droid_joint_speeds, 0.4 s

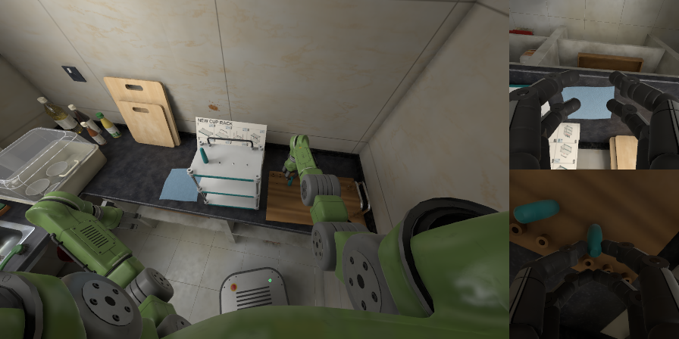R joints 11 26 36 16 152 92 37, 601 -297 89, 0 0 -100, -26 97 0, 11, tips 19 -13 147, 18 14 146, -18 4 144, -18 -7 144. L joints 44 -27 72 70 141 136 -16, 398 433 247, 22 -5 -97, 26 96 1, 32, tips 18 24 146, 18 -24 147, -18 -24 146, -18 24 146. Torso joints 836. Base. Camera 106 -11 895, 57 -9 -81, -16 -99 0

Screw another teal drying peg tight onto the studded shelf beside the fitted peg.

[0.00, -0.12, 0.25, 0.02, -0.08, 0.20, -0.10, 1.00, 0.000, -0.004, 0.004, 0.000, 0.010, 0.003, 0.000, 0.008, 0.005, 0.000, -0.008, 0.004, 0.00, 0.00, 0.00, 0.00, 0.00, 0.00, 0.00, 0.75, 0.000, 0.000, 0.000, 0.000, 0.000, 0.000, 0.000, 0.000, 0.000, 0.000, 0.000, 0.000, 0.000, 0.000, 0.000, 0.000]
